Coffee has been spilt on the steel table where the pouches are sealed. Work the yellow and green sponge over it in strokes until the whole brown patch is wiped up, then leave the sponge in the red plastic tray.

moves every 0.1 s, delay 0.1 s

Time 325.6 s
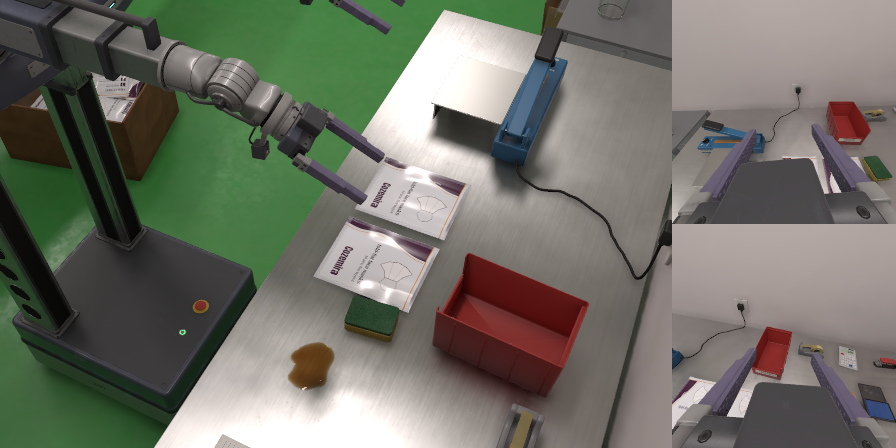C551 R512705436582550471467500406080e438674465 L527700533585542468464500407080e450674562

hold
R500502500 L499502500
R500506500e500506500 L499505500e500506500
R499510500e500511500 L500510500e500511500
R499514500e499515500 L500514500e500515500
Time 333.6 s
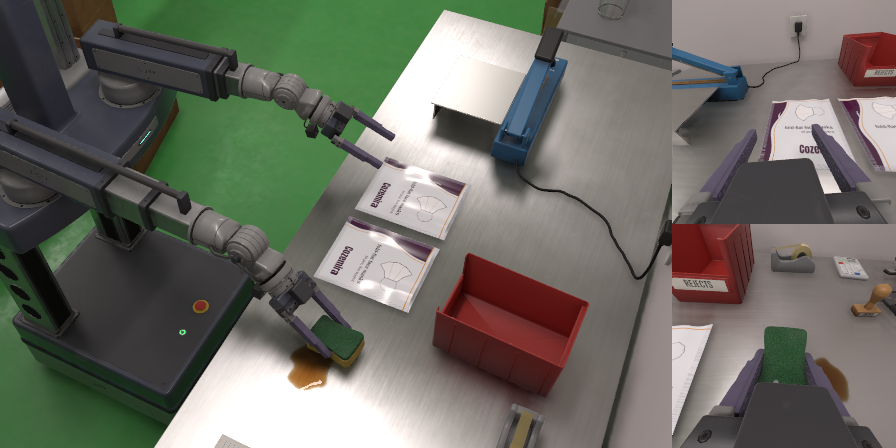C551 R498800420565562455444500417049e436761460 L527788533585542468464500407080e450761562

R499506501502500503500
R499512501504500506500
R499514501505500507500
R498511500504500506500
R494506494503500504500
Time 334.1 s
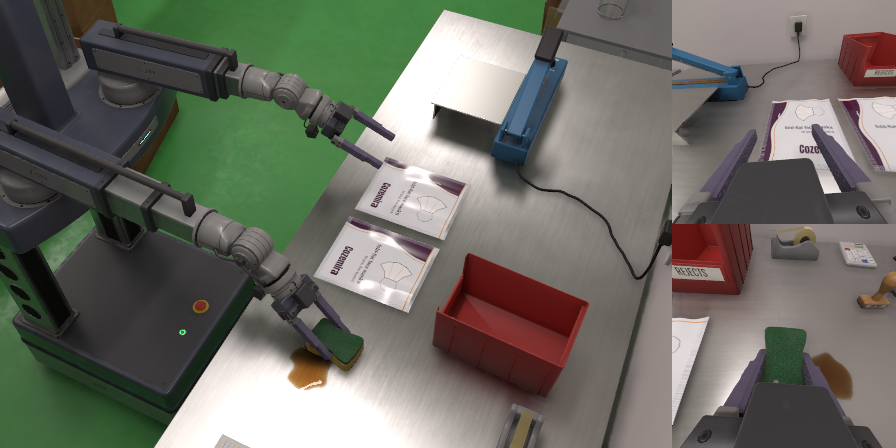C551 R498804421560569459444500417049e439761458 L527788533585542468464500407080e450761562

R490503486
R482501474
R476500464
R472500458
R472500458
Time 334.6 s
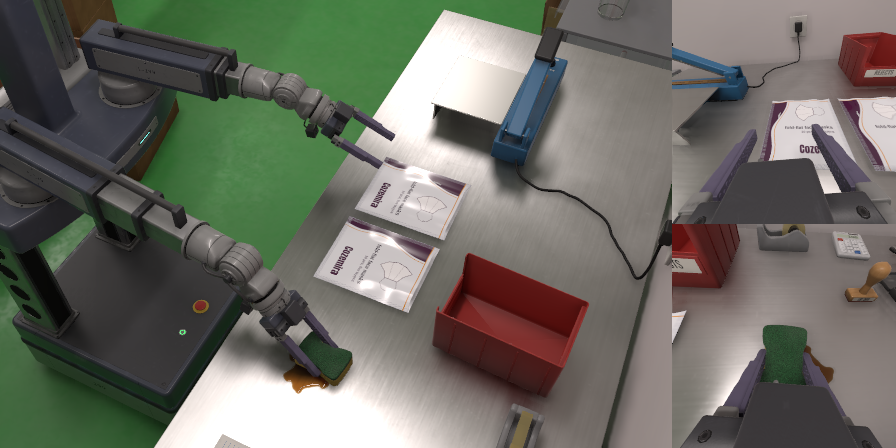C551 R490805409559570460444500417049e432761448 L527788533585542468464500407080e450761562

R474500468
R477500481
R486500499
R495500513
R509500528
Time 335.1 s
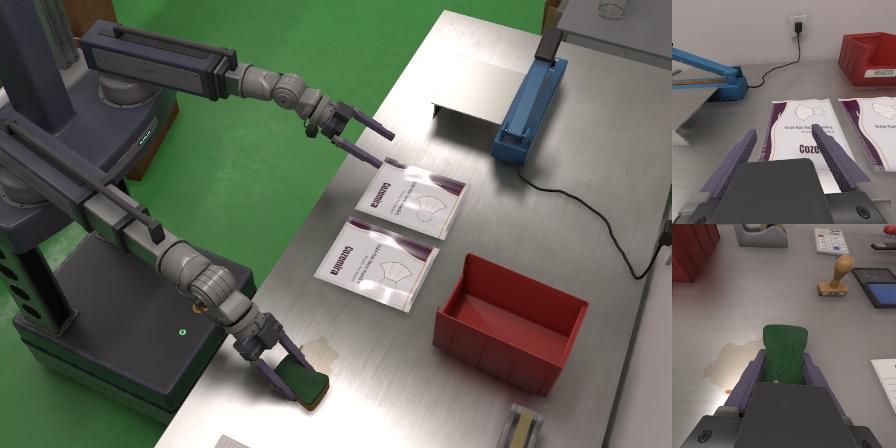C551 R482805402559570460444500417049e425761442 L527788533585542468464500407080e450761562

R520500537
R527500542
R527500542
R519500536
R508499527
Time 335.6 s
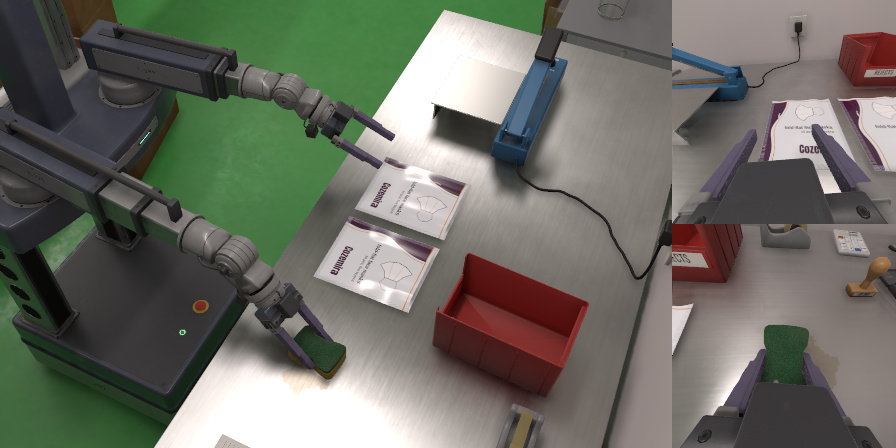C551 R491805419559570459443499418049e432761455 L527788533585542468464500407080e450761562

R496499512
R486500498
R478500480
R473500467
R471500459
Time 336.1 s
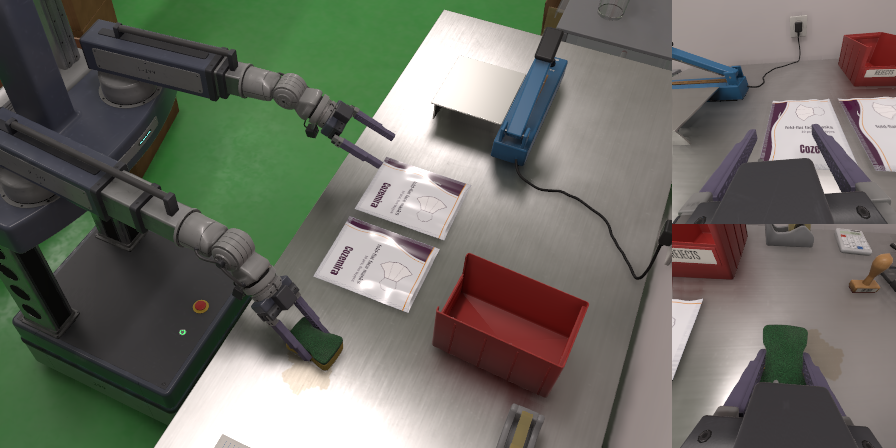C551 R486805418559570460444500417049e428761456 L527788533585542468464500407080e450761562

R473500459
R478500466
R483500475
R491500486
hold
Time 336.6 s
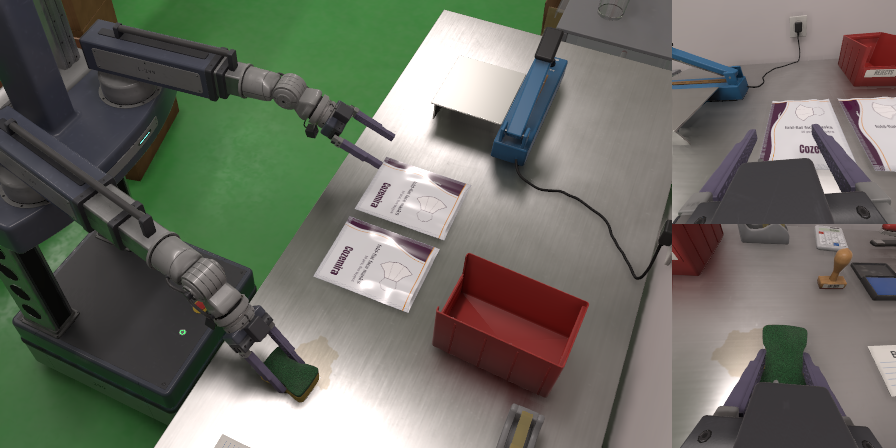C551 R477805404559570460444500417049e421761446 L527788533585542468464500407080e450761562

hold
hold
R499498498 L500498500
R499493499e499494500 L500493500e499494500
R499487499e499487500 L500486500e499487500
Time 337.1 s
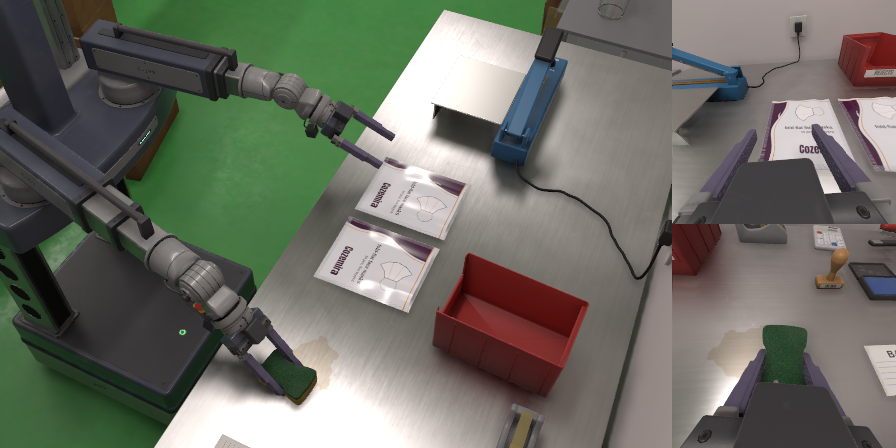C551 R476805404559570460444500417049e420761445 L527788533585542468464500407080e450761562

R499479499e500480501 L500479500e499480500
R500472500e499476501 L499473500e499476500
R500467500e497474503 L499468500e498474501
R500466500e496474503 L499466500e497474501
R499468500e498475502 L500469501e499475501
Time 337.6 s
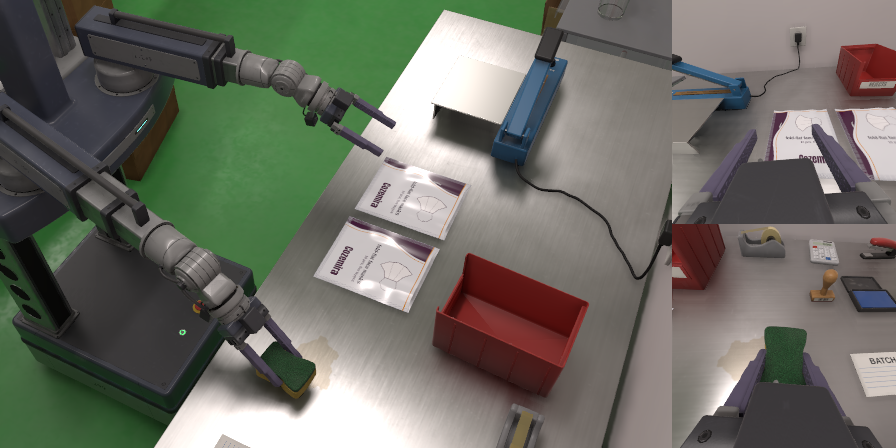C551 R476794403560569459444500417049e420752445 L526777533585541468464500407080e450752562

R499469500e498475501 L500470501e500475500
R500471500e500475501 L500472500e500475500
R500470500e500475501 L500471500e500475500
R500470500e500475501 L500471500e500475500
R500471500e499475501 L500472500e500475500
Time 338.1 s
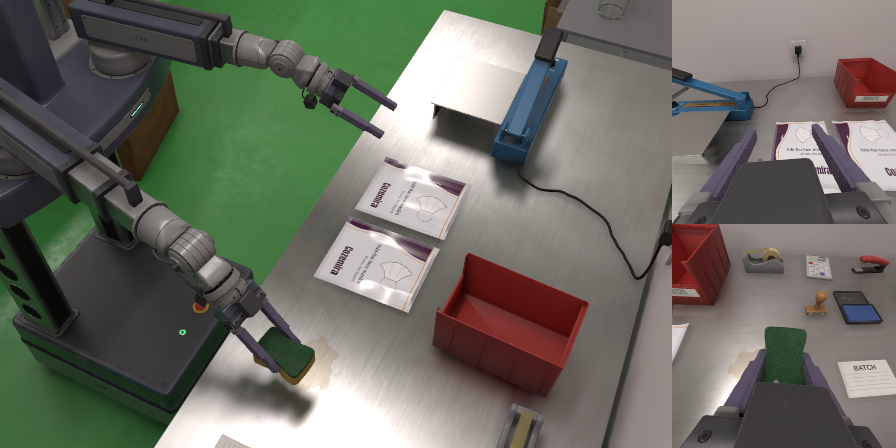C551 R476780403560569459444500417049e419737445 L526763533585541467464500407080e450737562

R500470500e499475501 L500471500e500475500
R500471500e499475501 L500471500e500475500
R500472501e500475500 L500473501e500475500
R500477501e502476499 L500478501e501476499
R500484500e502483499 L500485500e501483499
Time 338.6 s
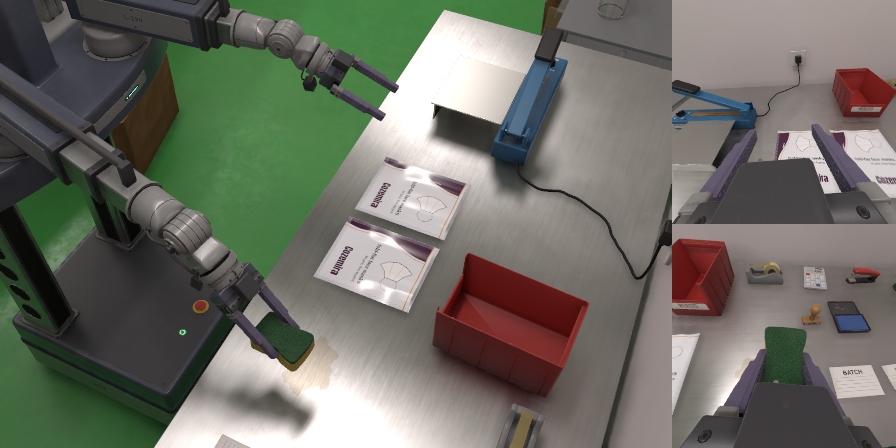C551 R476768404559570460444500417049e420725445 L527751533585542468464500407080e450725562

hold
hold
hold
hold
R512498503500500499500
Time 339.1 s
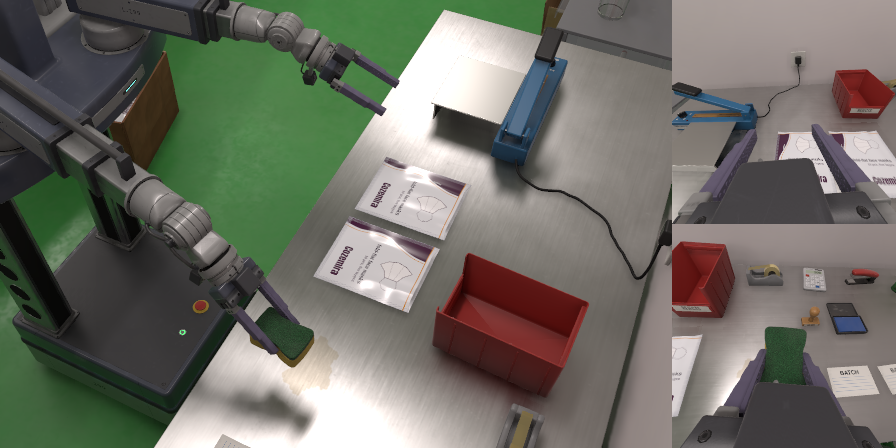C551 R476767403559570460444500417049e420723444 L527749533585542468464500407080e450723562

R526497506499500499500
R544497510499499499500
R554497512499499499500
R561496514499498498500
R562495514499498498500
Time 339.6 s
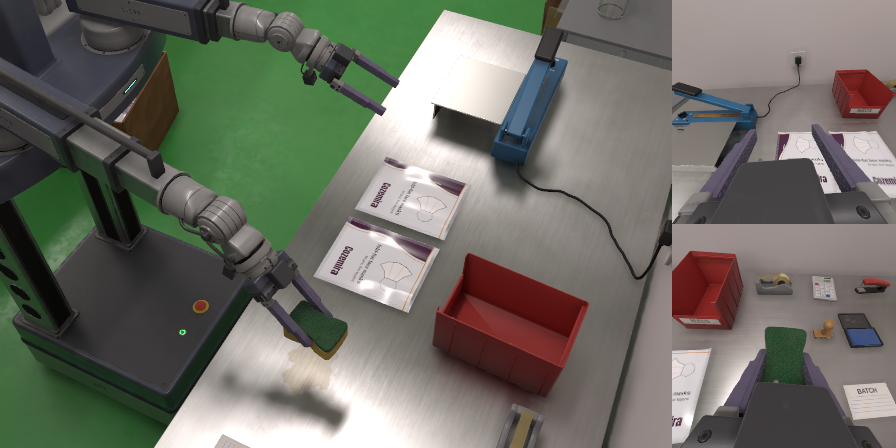C551 R493766407560569460444500417049e432723446 L527749533585542468464500407080e450723562

R561495513499498498500
R561495513499499498500
R562495514499499498500
R561495514499498498500
R561495514499498498500
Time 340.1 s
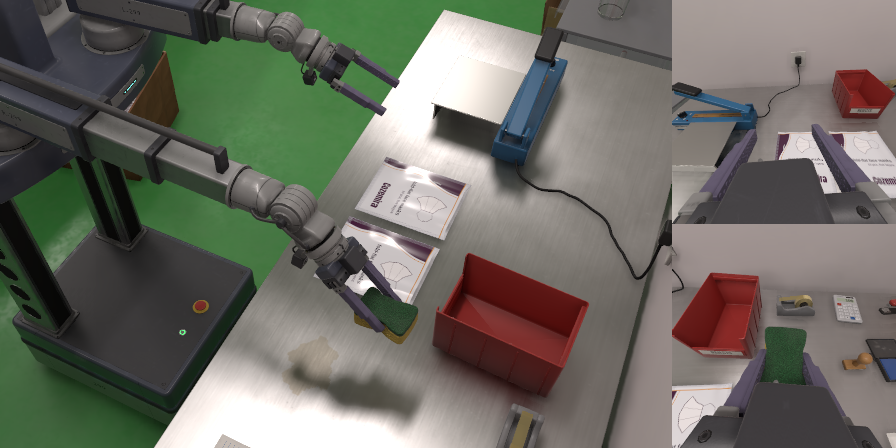C551 R523764413563566460446500416049e459723449 L527749533585542468464500407080e450723562

R560495513499498498500
R561495513499499498500
R561496513499499498500
R561496513499499498500
R561496514499498498500
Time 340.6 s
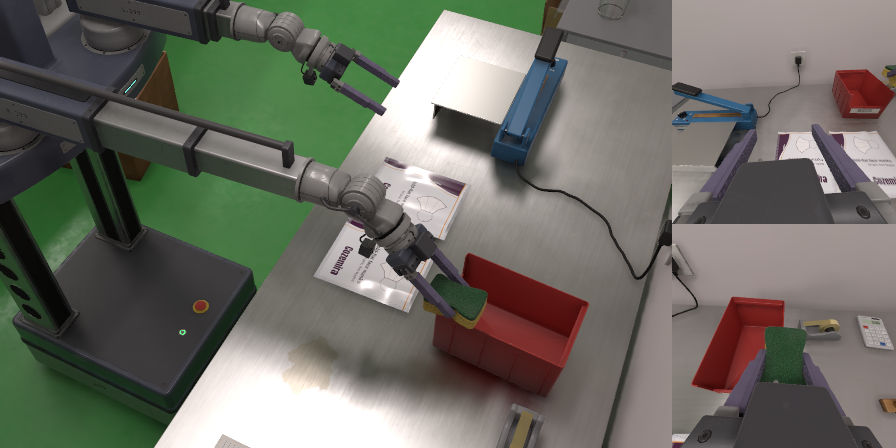C551 R553763419566564460448500414049e485723452 L527749533585542468464500407080e450723562

R559499512500498500500
R557503511501498502500
R541510506503499506500
R522515503505499508500
R507515499505500508500
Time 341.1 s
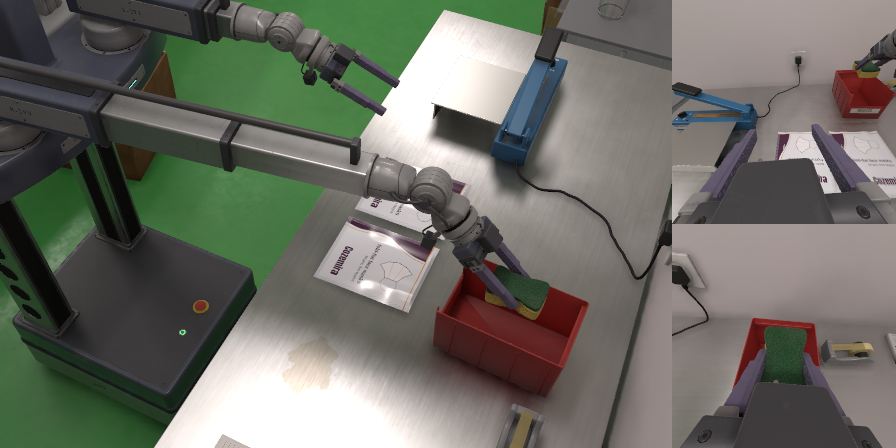C551 R578765423564567463450499413049e512723454 L527749533585542468464500407080e450723562

R502511498504500507500
R500506499
hold
hold
L499499500
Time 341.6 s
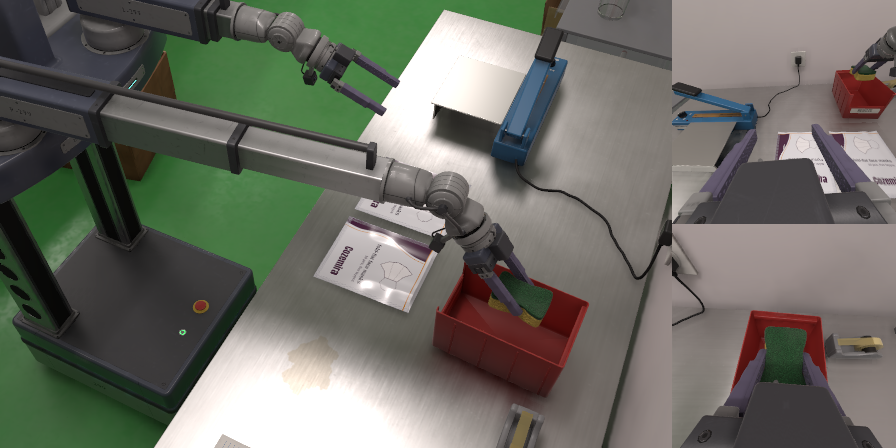C551 R579769423558574466450500413049e519723452 L527749533585542468464500407080e450723562

R499503500e500504500 L499503500e499504500
R499509500e500510500 L499509500e499510500
R500517500e500518500 L499517500e500518500
R500524500e502523499 L499523500e500523500
R500530500e503525498 L499529500e501525500
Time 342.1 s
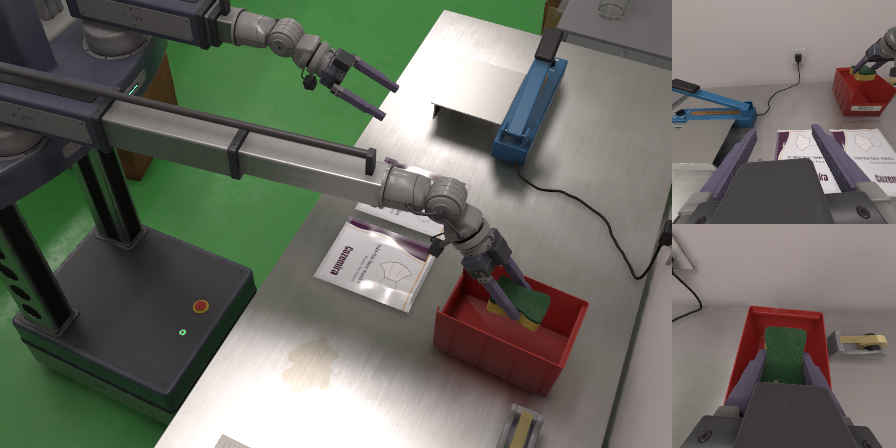C551 R579774423558574466450500413049e519726452 L527754533585542468464500407080e450726562

R499531500e503526498 L499531500e502526499
R499530500e502525499 L499530500e502525499
R499528501e501525499 L499528500e501525500
R499526501e500525500 L499526501e500525500
R499528501499500498500e501525500 L499527501e501525500
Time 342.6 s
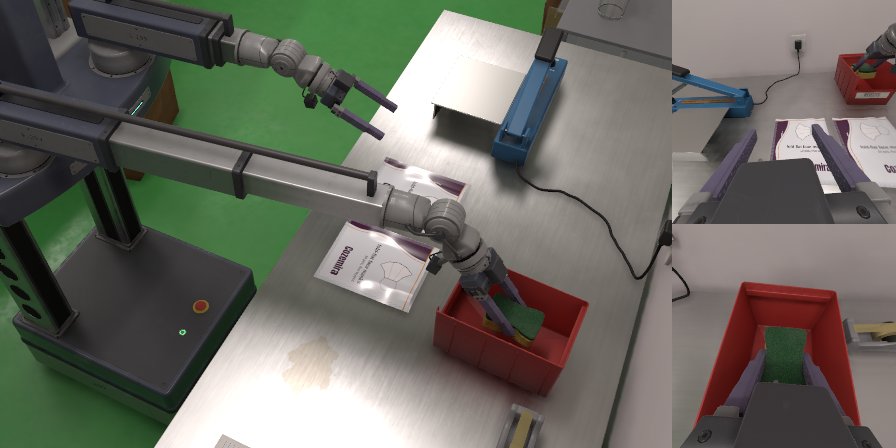C551 R579788423557575467450500413049e520741451 L527769533584544468464500407080e450741562

R499527500e500525500 L500526501e500525500
R499528500e501525499 L500526500e500525500
R499526500e500525500 L500525500e500525500
R499523500e498525501 L499522500e499525500
R500516500e497520501 L499516500e498520500
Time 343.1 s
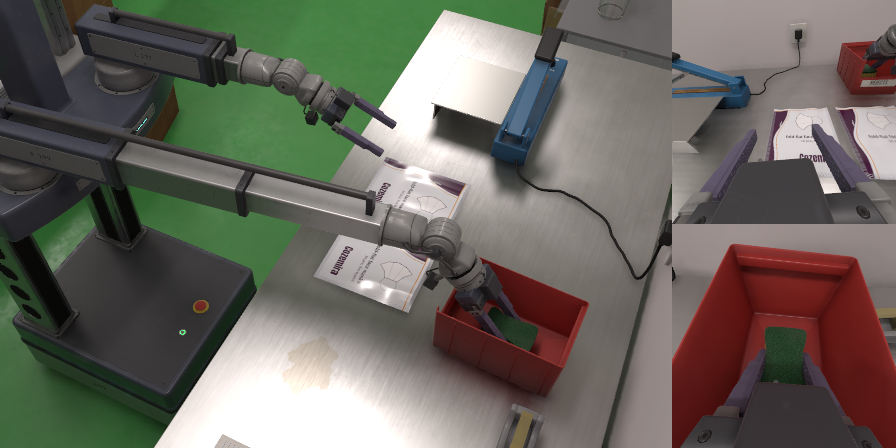C551 R579800423557575467450500413049e519751451 L527780533584543468464500407080e450751562

hold
hold
R499498500
hold
L499499500
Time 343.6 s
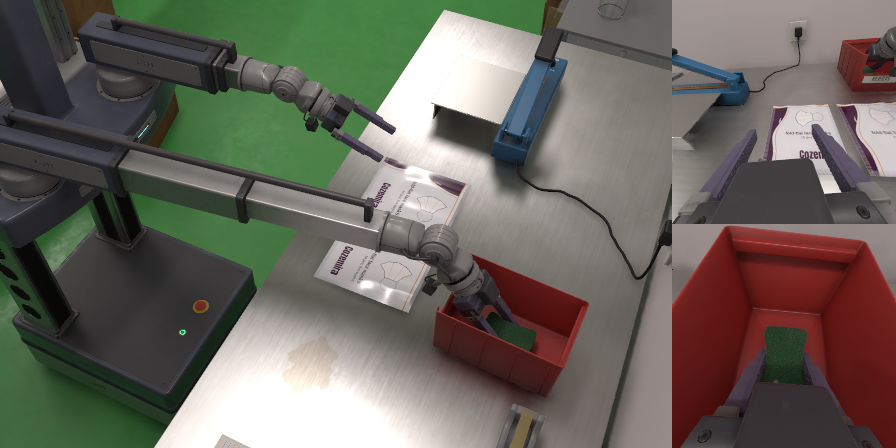C551 R579803423558574467450500413049e519756452 L527783533585542468464500407080e450756562

hold
R499499500500500500523
hold
hold
hold
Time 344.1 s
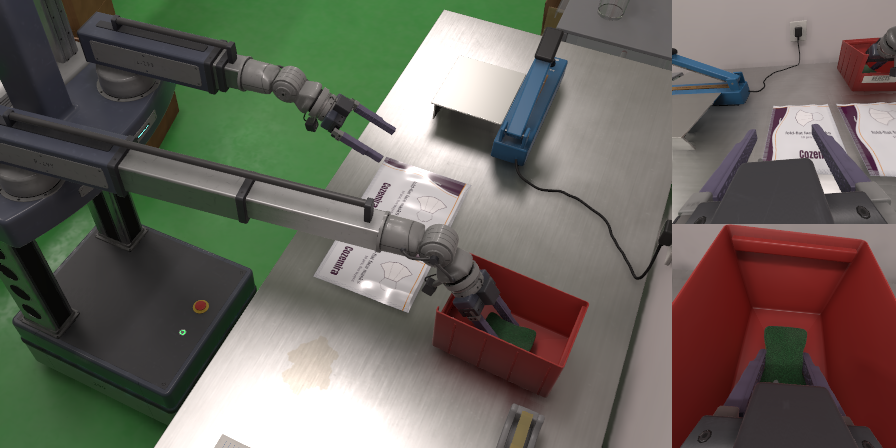C551 R579803423558574467450500413049e519756452 L527783533585542468464500407080e450756562

hold
hold
hold
hold
hold
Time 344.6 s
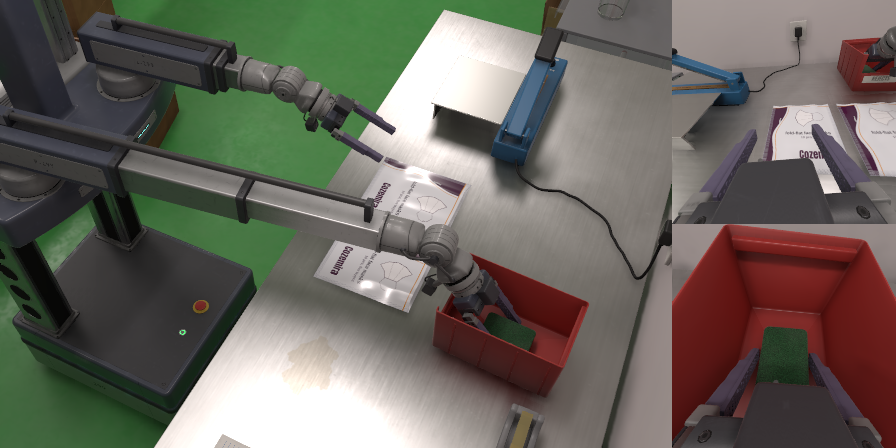C551 R579803423558574467450500413072e519756452 L527783533585542468464500407080e450756562

hold
hold
hold
hold
hold
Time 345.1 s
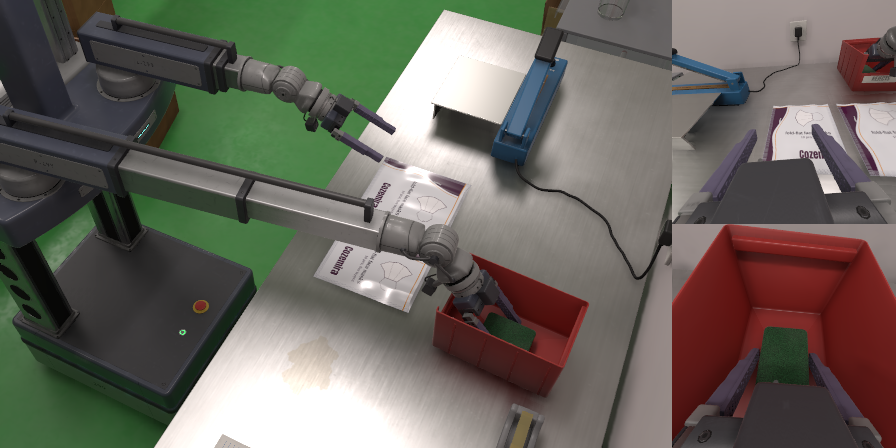C551 R579803423558574467450500413072e519756452 L527783533585542468464500407080e450756562

R499497500 L499497500
R499492500e499494500 L499493500e500494500
R499485500e499487500 L499486500e500487500
R499478500e499480500 L499478500e500480500
R499472500e498476501 L499472500e499476500
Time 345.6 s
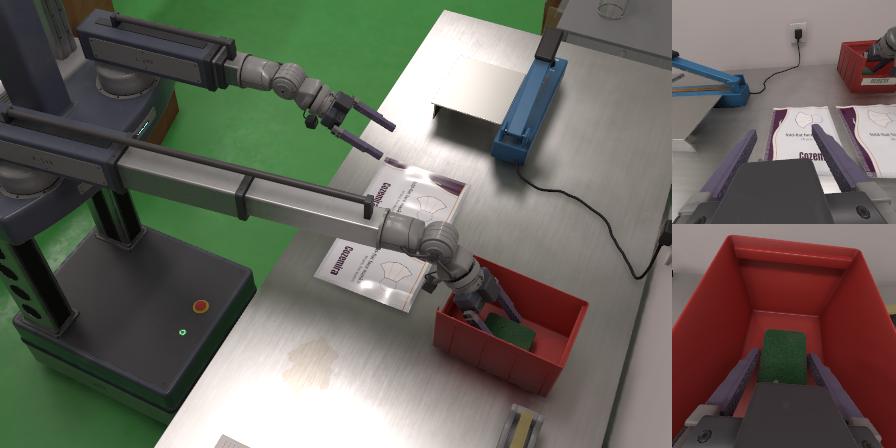C551 R579800423558574467450500413072e519754452 L527780533585542468464500407080e450754562

R499467501e496475502 L499467500e498475501
R499467501e496475502 L500467500e498475501
R499467501e497475502 L500468500e499475500
R500470500e499475500 L500471500e500475500
R500470500e500475500 L499471500e499475500
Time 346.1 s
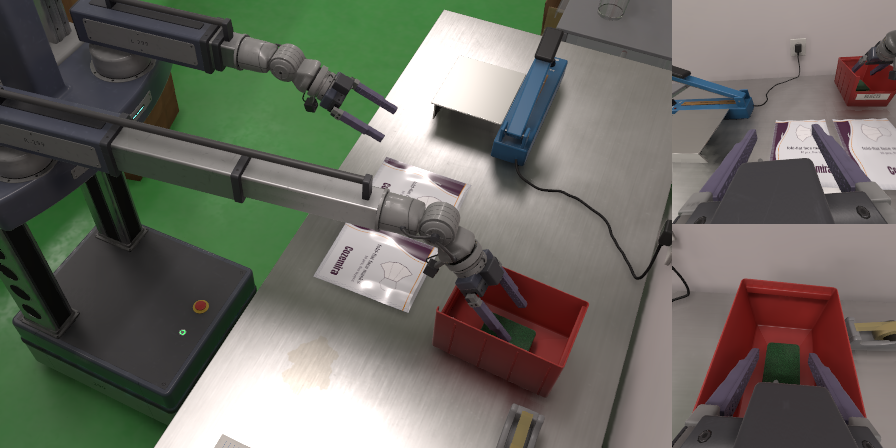C551 R579786423560573466450500413072e518742452 L527766533585541467464500407080e450742562

R500470500e499475500 L499471500e499475500
R499469500e499475500 L499470501e499475500
R499469500e499475500 L499470501e499475500
R499471500e499475500 L499471500e500475500
R499471500e500475499 L499472500e500475500
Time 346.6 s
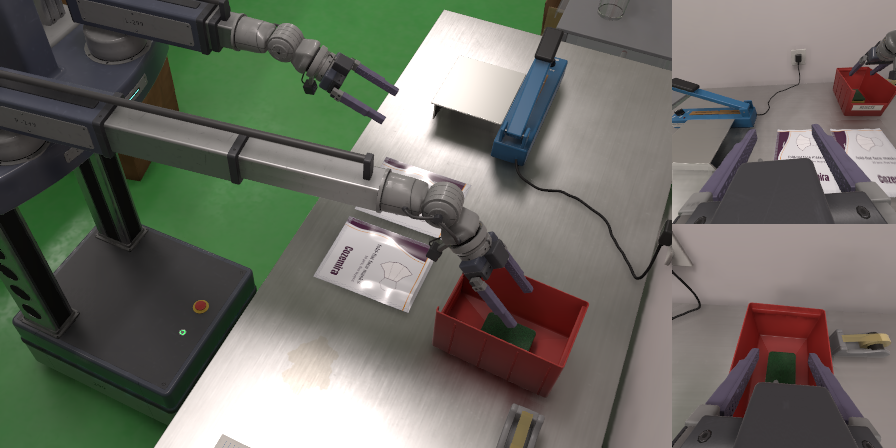C551 R579774423560573466450500413072e518729452 L527754533585541467464500407080e450729562

R499474500e501475499 L499475500e501475499
R499480500e502478498 L499481500e502478499
R499488500e502487499 L499489500e501487499
hold
L500499500
